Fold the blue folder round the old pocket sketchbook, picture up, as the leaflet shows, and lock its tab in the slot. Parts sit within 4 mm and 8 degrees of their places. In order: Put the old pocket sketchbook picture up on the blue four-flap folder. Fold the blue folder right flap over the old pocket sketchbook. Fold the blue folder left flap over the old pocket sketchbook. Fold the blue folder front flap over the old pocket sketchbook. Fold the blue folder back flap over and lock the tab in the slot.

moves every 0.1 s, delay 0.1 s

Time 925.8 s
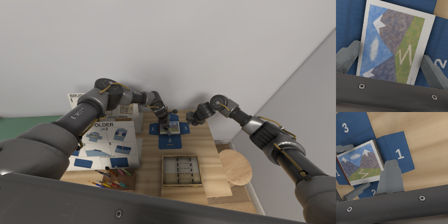C549 R533662361472592527595531491000e596598300 L501677362529596501503500400104e437574335

L500501499500500500500
hold
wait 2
L500494500
L499487500
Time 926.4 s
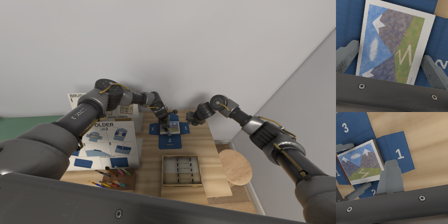C549 R533662361472592527595531491000e596598300 L501677362529596501503500400110e437574335

R499503500 L498483500500498500500
R498505501500501499500 L496484500499495500491
R497506500 L494490502499489500500
R498505500 L492496503499485500473
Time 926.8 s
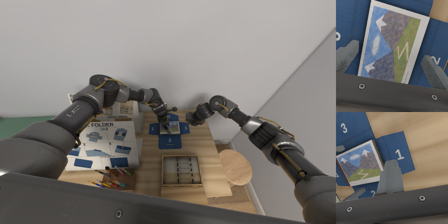C549 R532663361473592527595531490000e595598300 L500671362529596502508500400109e434570336

R499505500499500500500 L490501504498483501500
R499504501 L490502505498483501477
R499504501500501500500 L489503506498482501500
R499504500 L488503507499482500478
